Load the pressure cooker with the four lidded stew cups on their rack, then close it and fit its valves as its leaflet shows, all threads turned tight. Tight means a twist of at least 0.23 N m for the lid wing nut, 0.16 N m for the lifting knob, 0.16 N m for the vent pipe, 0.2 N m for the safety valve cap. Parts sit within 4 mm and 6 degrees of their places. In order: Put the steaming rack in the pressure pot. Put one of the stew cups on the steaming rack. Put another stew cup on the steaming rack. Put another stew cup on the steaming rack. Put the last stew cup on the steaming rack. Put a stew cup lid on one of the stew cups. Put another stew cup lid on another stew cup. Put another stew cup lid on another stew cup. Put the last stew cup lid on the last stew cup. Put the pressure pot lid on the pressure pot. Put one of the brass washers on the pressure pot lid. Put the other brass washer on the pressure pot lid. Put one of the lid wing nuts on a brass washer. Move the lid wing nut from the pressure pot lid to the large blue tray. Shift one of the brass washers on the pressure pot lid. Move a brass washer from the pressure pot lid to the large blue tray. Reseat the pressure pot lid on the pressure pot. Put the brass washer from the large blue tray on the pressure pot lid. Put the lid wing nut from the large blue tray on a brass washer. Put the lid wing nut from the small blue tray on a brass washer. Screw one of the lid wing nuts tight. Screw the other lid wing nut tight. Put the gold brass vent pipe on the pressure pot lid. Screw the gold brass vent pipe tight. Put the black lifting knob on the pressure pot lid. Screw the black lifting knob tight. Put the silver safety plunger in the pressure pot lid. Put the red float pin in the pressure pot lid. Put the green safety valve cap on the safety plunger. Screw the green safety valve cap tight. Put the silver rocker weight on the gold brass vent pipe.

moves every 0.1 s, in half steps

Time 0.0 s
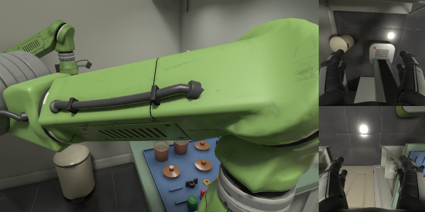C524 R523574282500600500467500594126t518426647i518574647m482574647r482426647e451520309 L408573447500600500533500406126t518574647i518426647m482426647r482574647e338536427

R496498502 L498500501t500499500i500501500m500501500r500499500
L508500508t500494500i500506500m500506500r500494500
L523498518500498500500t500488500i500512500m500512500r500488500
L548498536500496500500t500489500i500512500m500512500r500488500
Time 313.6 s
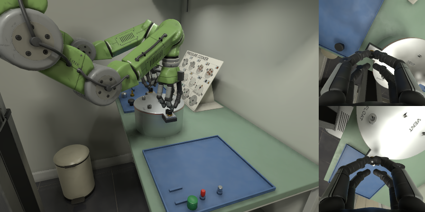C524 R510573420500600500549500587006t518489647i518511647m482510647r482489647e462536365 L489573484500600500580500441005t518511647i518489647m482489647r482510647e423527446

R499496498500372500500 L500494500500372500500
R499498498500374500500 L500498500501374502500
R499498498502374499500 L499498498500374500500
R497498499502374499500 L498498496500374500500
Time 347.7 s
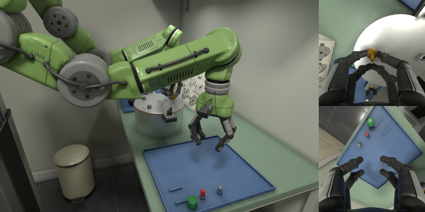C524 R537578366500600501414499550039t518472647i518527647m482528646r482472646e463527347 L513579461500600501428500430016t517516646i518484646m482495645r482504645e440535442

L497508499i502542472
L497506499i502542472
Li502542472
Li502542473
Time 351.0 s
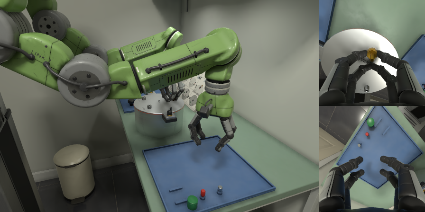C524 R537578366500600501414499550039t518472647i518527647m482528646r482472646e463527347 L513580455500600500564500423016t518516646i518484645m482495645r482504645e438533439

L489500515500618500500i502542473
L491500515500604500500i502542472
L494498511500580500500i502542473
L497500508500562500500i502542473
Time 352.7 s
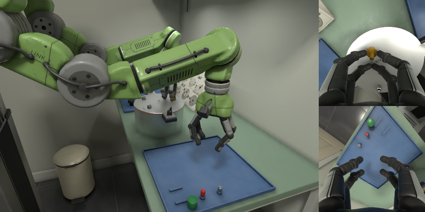C524 R537578366500600501414499550039t518472647i518527647m482528646r482472646e463527347 L511580459500600500476500403022t518519646i518481646m482492645r482507646e437530440

L499498492500456500500t500505500i500496500m500493500r500507500
L501492487500422500500i500496501m500489501r500512501
L502488484500394500500t500502501i500497501m500489501r500511501
L504486483502382499500t500499501i500500501m500493501
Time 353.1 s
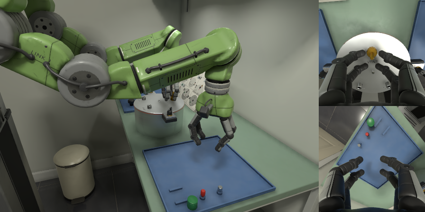C524 R537578366500600501414499550039t518472647i518527647m482528646r482472646e463527347 L512579456500600500534500406029t518522646i518477646m482482646r482518646e437531440

L506488484500378500500t500498500i500503500
L510492487500378500500t500498500i500503500r500502500
L513496490500378500500i500502500m500499500
L515498494500378500500
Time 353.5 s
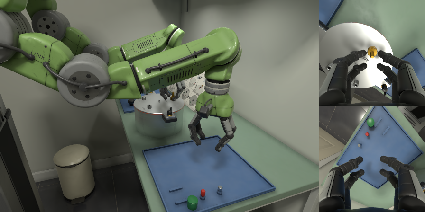C524 R537578366500600501414499550039t518472647i518527647m482528646r482472646e463527347 L514578454500600500589500455025t518520646i518479647m482480646r482520646e440531439

L515500496500378500500
L515500500500378500500
L515498504502378499500
L512498508502378499500
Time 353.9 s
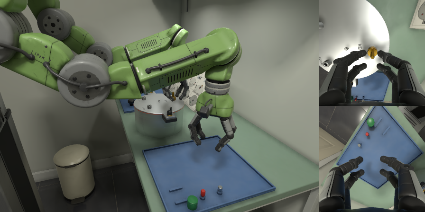C524 R537578366500600501414499550039t518472647i518527647m482528646r482472646e463527347 L518578454500600501588500548024t518520646i518480647m482480646r482521646e443531439

L511498511502378499500
L509498516499380498500
L507498517499378498500
L502498519500378500500
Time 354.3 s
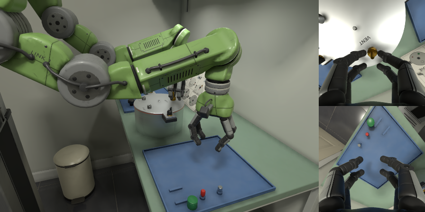C524 R537578366500600501414499550039t518472647i518527647m482528646r482472646e463527347 L520578456500600500532500595024t518520646i518480647m482480646r482521646e446530441

L499498518502378499500
L493498518502380499500
L489498515500378500500
L487498514499378498500
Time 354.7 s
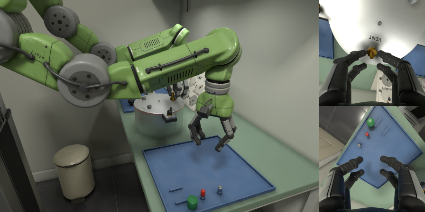C524 R537578366500600501414499550039t518472647i518527647m482528646r482472646e463527347 L519578460500600500439500580024t518520646i518480647m482480646r482521646e446530442

L484498513499378498500
L481498510500378500500
L481500506500380500500
L478506501500380500500
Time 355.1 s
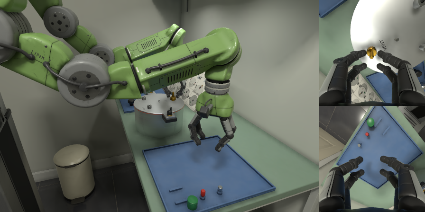C524 R537578366500600501414499550039t518472647i518527647m482528646r482472646e463527347 L517578462500600500401500517024t518520646i518480647m482480646r482521646e443532443

L480508498500380500500
L482510494500384500500
L483510492500402500500
L489506494500436500500
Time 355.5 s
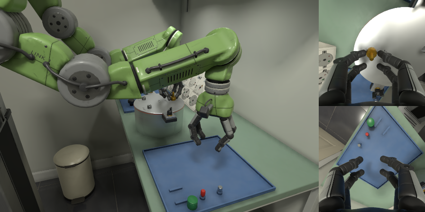C524 R537578366500600501414499550039t518472647i518527647m482528646r482472646e463527347 L513580461500600500422500437024t518520646i518480647m482480646r482521646e440535442

L494500496500468500500
L497498499
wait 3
Lt500499500i500501500
L498498501t500495500i500505500m500504500r500496500
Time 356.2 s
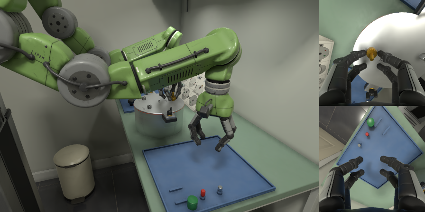C524 R537578366500600501414499550039t518472647i518527647m482528646r482472646e463527347 L513580461500600500428500431024t518520646i518480647m482480646r482521646e440535442

hold
Lt500495500i500501500m500504500r500496500
Lt500501499m500504500r500496500
Lt500501499m500504500r500496500
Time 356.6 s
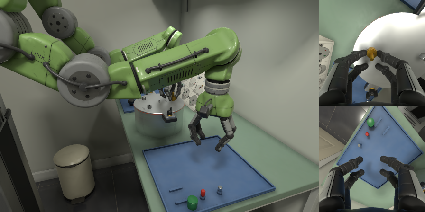C524 R537578366500600501414499550039t518472647i518527647m482528646r482472646e463527347 L513580461500600500428500431021t518517647i518481647m482484646r482517646e440535442

Lm500504500r500496500
Lm500505500r500496500
Lr500496500
Lm500505500r500496500
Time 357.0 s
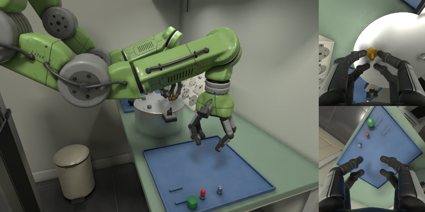C524 R537578366500600501414499550039t518472647i518527647m482528646r482472646e463527347 L513580461500600500428500431022t518519646i518481647m482489646r482512646e440535442

Lm500505500r500495500
L498498501500502500500m500505500r500495500
L498498501500506500500m500504500r500495500
L501498502500514500500t500494498i500510496m500508496r500492496
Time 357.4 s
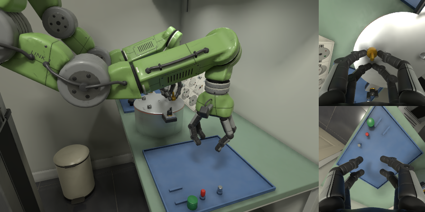C524 R537578366500600501414499550039t518472647i518527647m482528646r482472646e463527347 L513580461500600500426500432022t518519646i518481647m482493647r482507647e440535442

L501498502499532498500t500482492i500527487m500524485r500476485
L504498505499552498500t500472486i500540476m500537472r500464473
L509498505500582500500t500470484i500542473m500539469r500461470
L513498505500606500500
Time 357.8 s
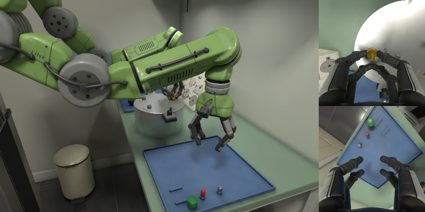C524 R537578366500600501414499550039t518472647i518527647m482528646r482472646e463527347 L514581462500600500407500463016t518516645i518484646m482496645r482505645e441534442

L516498502500618500500
L516496497500620500500
L515496494499622498500
L513498490499622498500
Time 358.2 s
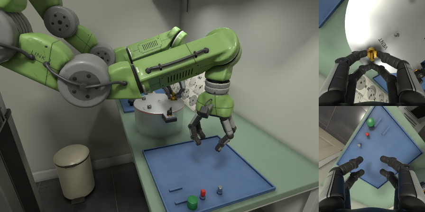C524 R537578366500600501414499550039t518472647i518527647m482528646r482472646e463527347 L518581462500600500411500545016t518516645i518484646m482496645r482505645e444532443

L512498486500620500500
L508496483500620500500
L506496482500622500500
L501498482499622498500
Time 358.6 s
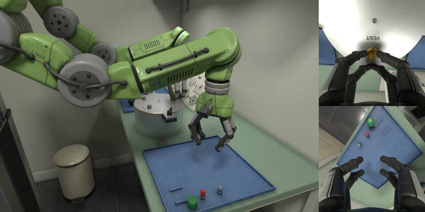C524 R537578366500600501414499550039t518472647i518527647m482528646r482472646e463527347 L520581459500600500475500597016t518516645i518484646m482496645r482505645e446530442

L496498480499620498500
L492498482500620500500
L488498483500622500500
L485498485500622500500
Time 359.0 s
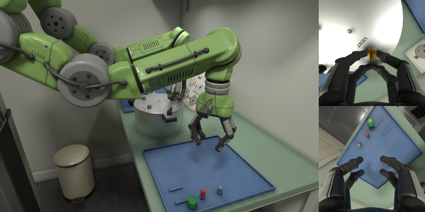C524 R537578366500600501414499550039t518472647i518527647m482528646r482472646e463527347 L520581455500600500557500582016t518516645i518484646m482496645r482505645e444530440

L484498487500620500500
L481498491500620500500e489508496
L479498496500620500500e487508499
L478498499500620500500e487506499
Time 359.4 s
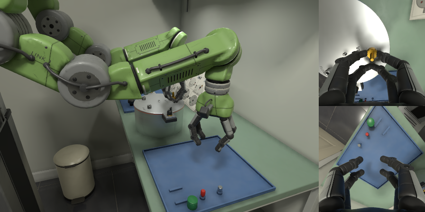C524 R537578366500600501414499550039t518472647i518527647m482528646r482472646e463528347 L517581453501600500599499511016t518516645i518484645m482496645r482505645e441532439

L479498502500620500500
L479498507500622500500
L481498510500622500500
L484498513500620500500
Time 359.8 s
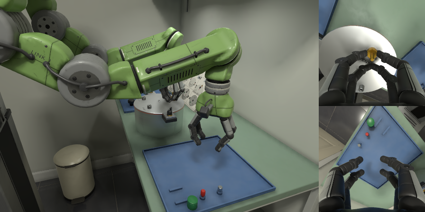C524 R537578366500600501414499550039t518472647i518527647m482528646r482472646e463527347 L513581454500600500574499432016t518516645i518484645m482496645r482505645e438532439

L489498515500620500500
L492498517502618499500
L494498516502604499500
L497496514500590500500
